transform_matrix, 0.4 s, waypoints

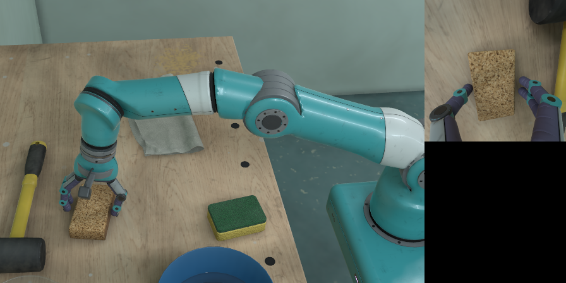R 636 -64 30, 17 7 -98, 97 -20 15, 70, tips 0 -42 123, 10 42 123, -10 42 124. Camera 553 650 840, -13 -72 -68, -99 14 4
matrix: 0.188 0.968 0.167 0.636 0.977 -0.202 0.069 -0.064 0.100 0.150 -0.983 0.030; gripper: 0.070; thumb: 0.000 -0.042 0.123; index: 0.010 0.042 0.123; middle: -0.010 0.042 0.124

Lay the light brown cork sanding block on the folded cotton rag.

matrix: 0.188 0.968 0.168 0.637 0.977 -0.202 0.069 -0.064 0.100 0.152 -0.983 0.022; gripper: 0.077; thumb: 0.000 -0.046 0.123; index: 0.010 0.045 0.123; middle: -0.010 0.045 0.124
